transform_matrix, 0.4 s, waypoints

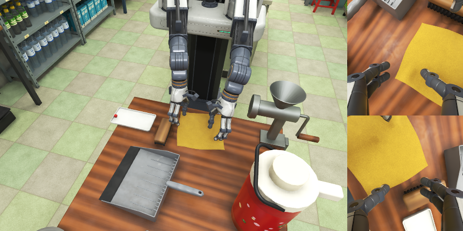R 618 14 813, 23 10 -97, 95 -26 20, 60, tips 0 -39 145, 12 38 147, -12 37 147. L 659 168 822, 35 -16 -92, -81 -55 -21, 59, tips 0 39 145, 12 -37 147, -12 -38 147. Camera 1243 161 1526, -65 -18 -74, -28 96 1
right matrix: 0.227 0.946 0.231 0.618 0.961 -0.256 0.102 0.014 0.156 0.198 -0.968 0.813; gripper: 0.060; thumb: 0.000 -0.039 0.145; index: 0.012 0.038 0.147; middle: -0.012 0.037 0.147
left matrix: 0.471 -0.810 0.350 0.659 -0.823 -0.546 -0.157 0.168 0.318 -0.214 -0.924 0.822; gripper: 0.059; thumb: 0.000 0.039 0.145; index: 0.012 -0.037 0.147; middle: -0.012 -0.038 0.147

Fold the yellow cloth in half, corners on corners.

right matrix: -0.190 0.982 0.005 0.609 0.964 0.186 0.189 0.033 0.185 0.040 -0.982 0.806; thumb: 0.000 -0.040 0.145; middle: -0.012 0.038 0.147
left matrix: 0.178 -0.980 0.087 0.588 -0.964 -0.191 -0.184 0.177 0.197 -0.051 -0.979 0.808; gripper: 0.060
